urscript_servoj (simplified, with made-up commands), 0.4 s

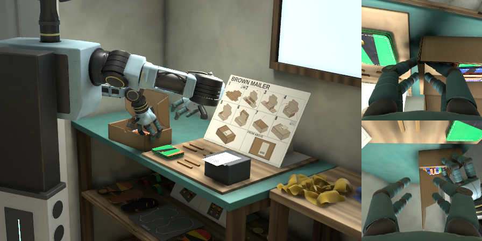R joints 45 74 -56 96 120 -49 -151, 529 -272 1008, 37 67 -64, -88 48 0, 43, tips 18 -30 131, 19 30 131, -19 30 131, -19 -30 131. L joints 65 -9 -89 66 49 -69 -33, 478 -172 902, 32 -21 -93, 41 91 -7, 8, tips 18 13 130, 19 -11 130, -19 -11 130, -19 13 130. Torso joints 771. Base. Camera -1336 -968 1561, 90 34 -28, 35 -93 2
right: servoj([0.7901, 1.2837, -0.9769, 1.6703, 2.0950, -0.8521, -2.6371])
right: rq_move(157)
right: set_thumb([0.018, -0.030, 0.131])
right: set_index([0.019, 0.030, 0.131])
right: set_middle([-0.019, 0.030, 0.131])
right: set_ring([-0.019, -0.030, 0.131])
left: servoj([1.1283, -0.1655, -1.5500, 1.1520, 0.8504, -1.2001, -0.5827])
left: rq_move(237)
left: set_thumb([0.018, 0.013, 0.130])
left: set_index([0.019, -0.011, 0.130])
left: set_middle([-0.019, -0.011, 0.130])
left: set_ring([-0.019, 0.013, 0.130])
set_torso([0.771])
set_base([0.000, 0.000, 0.0000])

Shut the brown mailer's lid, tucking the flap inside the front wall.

right: servoj([1.0568, 1.2774, -0.9994, 1.8073, 1.7984, -1.0659, -2.2565])
right: rq_move(160)
right: set_thumb([0.018, -0.029, 0.131])
right: set_index([0.019, 0.029, 0.131])
right: set_middle([-0.019, 0.029, 0.131])
right: set_ring([-0.019, -0.029, 0.131])
left: servoj([1.1775, -0.0698, -1.5020, 1.3297, 0.8981, -1.2801, -0.5393])
left: rq_move(220)
left: set_thumb([0.018, 0.017, 0.130])
left: set_index([0.019, -0.015, 0.130])
left: set_middle([-0.019, -0.015, 0.130])
left: set_ring([-0.019, 0.016, 0.130])
set_base([0.000, 0.000, -0.0001])
